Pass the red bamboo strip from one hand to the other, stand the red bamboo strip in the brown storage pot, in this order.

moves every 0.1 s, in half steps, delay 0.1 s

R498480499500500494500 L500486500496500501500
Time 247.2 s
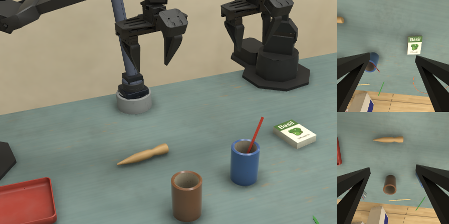C532 R486617490498600500587502549066 L545616514501600502588498548066

L503488497494500505500
L506494487494498507500
L514506473494494515500
L527524456491490522500
L536540440491486533500
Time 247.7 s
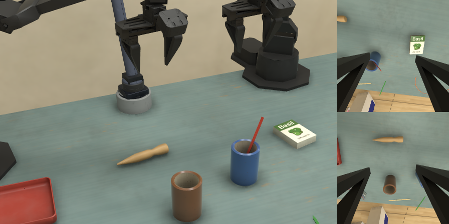C532 R487617490498600500587502549066 L545617512497600500587503548066

L540548426489484538500
L542550421490484543500
L540552418489482545500
L536554419489482545500
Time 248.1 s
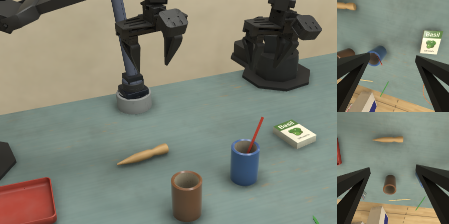C532 R487617490498600500587502549066 L550624503480598496582519553066

L531556422487482544500
L521558429487482544500
L508558438488484540500
L497550451490486535500
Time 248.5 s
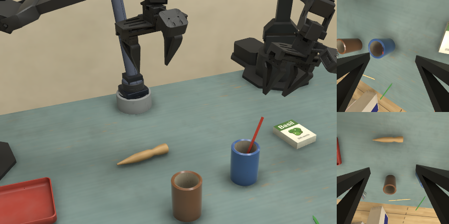C532 R487617490498600500587502549066 L555636490456589488569542559066

L491536466492488527500
L489518480
hold
hold
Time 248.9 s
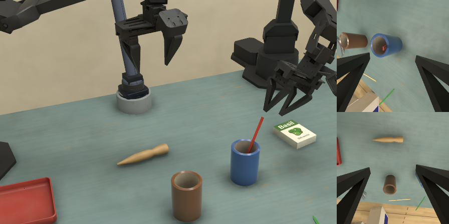C532 R487617490498600500587502549066 L554643485446582483559552561066

hold
L501490496497500503490
L493488494
L484486491499498504481
L469488485501498504500
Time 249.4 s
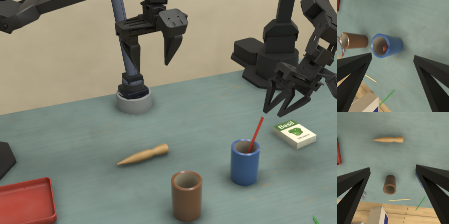C532 R487617490498600500587502549066 L553643485445582483558553562056

L452490480502498507489
L447498481
L456506485499500504489
L470504487
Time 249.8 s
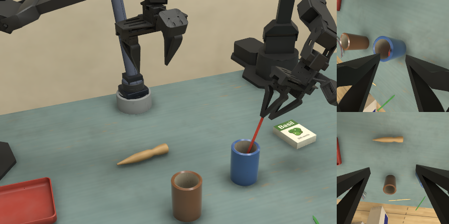C532 R487617490498600500587502549066 L549645483443581485556552564037

L482500489
L488494492
hold
hold
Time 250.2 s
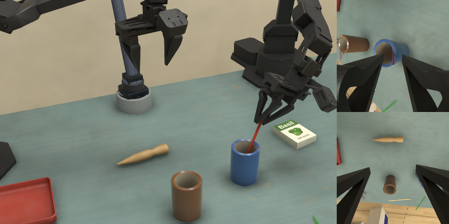C532 R487617490498600500587502549066 L546647482443581485556552565027

L492488498495500503473
hold
hold
hold
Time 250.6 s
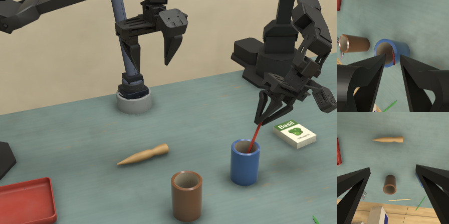C532 R487617490498600500587502549066 L546648482443580484555552565016

hold
hold
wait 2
R499478496502502494500 L494472498
R501476490505506491500 L496456499
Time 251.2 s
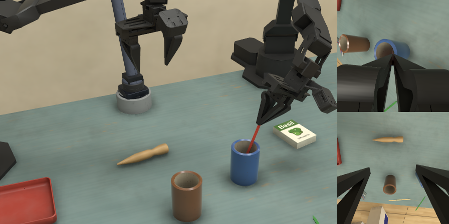C532 R487617490498600500587502549066 L546648482443580484555552565001

R506472481510514488500 L502430501
R509470469515524484500 L508400500
R513470464520530481500 L519372508
R513472462523534478500 L529354515
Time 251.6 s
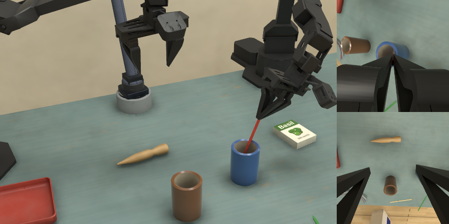C532 R488616488501600506590497543066 L546643483442581487556551566001

R513472462526536476500 L533358516491492502500
R513472464526536476500 L527372514493486502500
R513472464526536476500 L509388505496474507500
R514474467526536476500 L492400493497464510500
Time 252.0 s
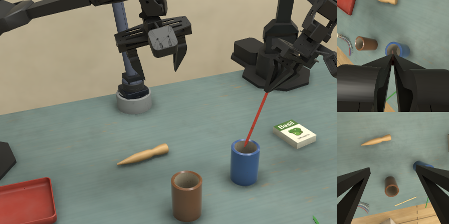C532 R491617482511598518596485523066 L550628486442580485553550569001

R514472467526538476500 L472416483499458512500
R516472465524538476500 L455430476499456512500
R516470465524538476500 L441446473499458512500
R516470465524536476500 L438456469499456512500
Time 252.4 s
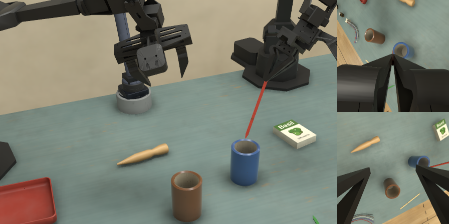C532 R494617476524593527597475501066 L547621483443578476531548582001

R516470465526536476500 L441460468499456512500
R514470465526536476500 L443466467500456513500
R514470465526538476500 L443472467500456513500
R516468465524538476500 L444478465501456511500
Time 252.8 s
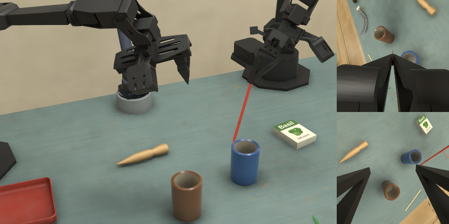C532 R497618472536587533593469481066 L539620479445577467510545589001

R516468467524538476500 L444480463503454511500
R516468467524538476500 L444480463503454511500
R516466465526538476500 L444478463503456511500
R519466464526538476500 L445478465503456511500
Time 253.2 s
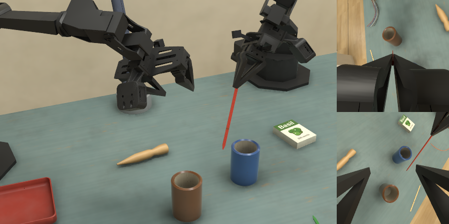C532 R501618465552577536583465456066 L530620473452576456480539590001

R521468462524538476500 L445478465503456511500
R523470465524536476500 L446476463501456511500
R523472471523534478500 L447474466501458511500
R521474477521532479500 L451474469499462510500
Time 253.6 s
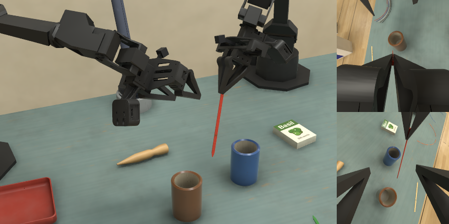C532 R505619460565567534569466436066 L523621468460576449455532583001

R516474488516526482500 L459472476498470508500
R511474499511520484500 L470472483496480505500
R505468504
L489472495495494503500
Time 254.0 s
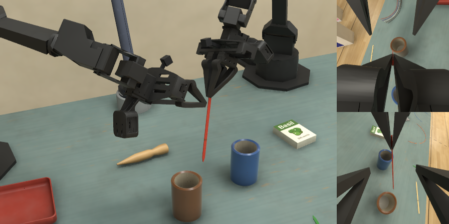C532 R508620457573561531559468425066 L518621465466577445441528576001

hold
hold
R502472513501500490490
R510482517501500488480 L492474500
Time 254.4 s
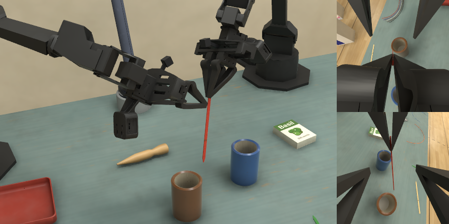C532 R508621457574560530556469424066 L517621464468577445439528574001

R522496523504500487500
R535508529504498485484
R542508529506498487500
R541504524505498491489
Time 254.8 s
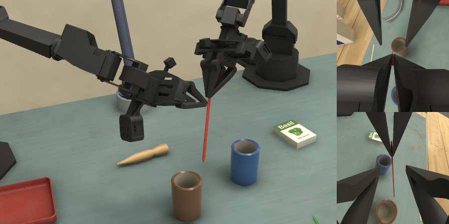C532 R512622460577555531555467423036 L517621464468577445439528574001

R531492515502500494500
R524480509
hold
hold
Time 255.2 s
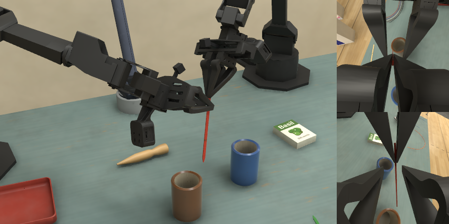C532 R516625462577554533555469422026 L517621464468577445439528574001

hold
R508472502498500493474
hold
hold
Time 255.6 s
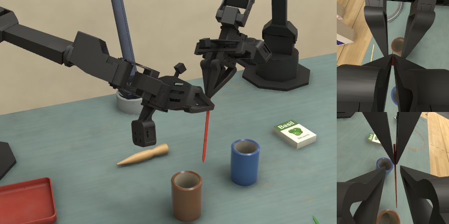C532 R516625462578554533555468422016 L517621464468577445439528574001

hold
R507474504
hold
hold
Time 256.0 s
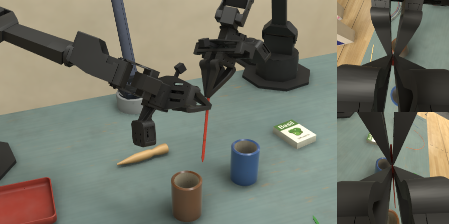C532 R516625462578554532554468422001 L517621464468577445439528574001

hold
L497474497495500503522
hold
hold
hold
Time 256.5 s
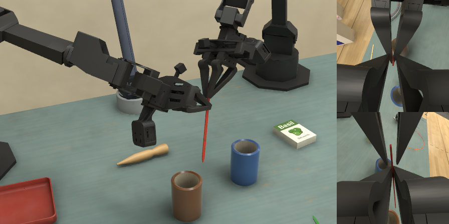C532 R516625462578554532554468422001 L517621464468577445439528575014

hold
hold
L499468502493500502540
L504460509496500501540
